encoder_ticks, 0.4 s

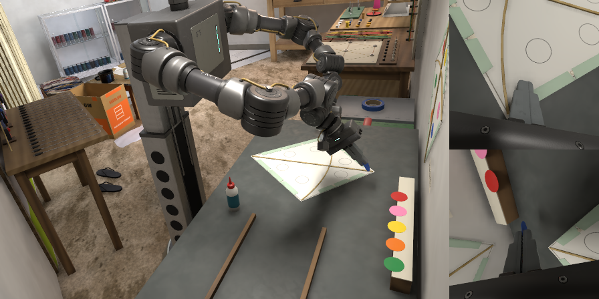R joints 76 21 -94 94 -66 -52 66, 638 -131 99, 65 -2 -76, -76 5 -65, 0. L joints 69 39 -100 95 -42 6 48, 487 142 16, -4 -57 -82, -100 6 1, 0. Torso joints 755. Base. Camera 651 -1077 713, -38 78 -50, 92 36 -14
2910,2282,980,3114,1302,1453,2801,0,2835,2491,915,3126,1570,2113,2592,0,755,0,0,2048

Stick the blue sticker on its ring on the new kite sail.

3034,2191,832,3258,1173,1697,3158,0,2833,2487,913,3122,1570,2111,2589,0,754,0,0,2048
